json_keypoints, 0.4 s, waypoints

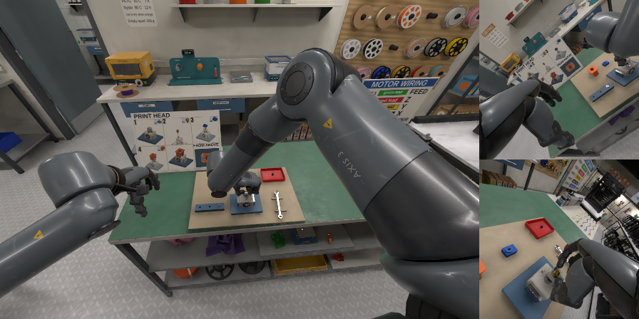R 566 -147 102, 0 0 -100, 14 -99 0, 9, tips 17 28 108, 25 64 109, 6 43 72, -13 41 63. L 482 159 263, 0 0 -100, -99 15 0, 69, tips 17 -4 124, 27 -89 125, 6 -90 125, -13 -40 66. Camera 131 -17 668, 73 -17 -66, -22 -98 0
{"right": {"points": [566.1, -146.3, 222.1, 563.8, -132.4, 102.1, 567.8, -160.7, 102.1], "thumb": [17.1, 28.3, 107.7], "index": [25.5, 63.7, 109.4], "middle": [5.6, 43.2, 71.5], "ring": [-13.2, 40.8, 63.2]}, "left": {"points": [481.4, 159.4, 382.8, 437.9, 166.1, 262.8, 525.4, 152.5, 262.9], "thumb": [17.2, -4.3, 123.8], "index": [27.4, -89.0, 124.9], "middle": [5.6, -89.6, 125.0], "ring": [-13.1, -39.9, 66.5]}}

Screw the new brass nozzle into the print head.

{"right": {"points": [569.8, -147.5, 220.6, 557.7, -139.1, 100.6, 582.1, -153.9, 100.5], "thumb": [17.0, 28.6, 107.6], "index": [25.7, 63.8, 109.4], "middle": [5.6, 43.3, 74.4], "ring": [-13.3, 40.1, 66.2]}, "left": {"points": [482.0, 157.9, 382.7, 438.5, 164.8, 262.7, 526.0, 151.2, 262.8], "thumb": [17.2, -3.5, 123.8], "index": [27.7, -88.8, 124.9], "middle": [5.6, -89.9, 125.0], "ring": [-13.2, -40.3, 66.2]}}
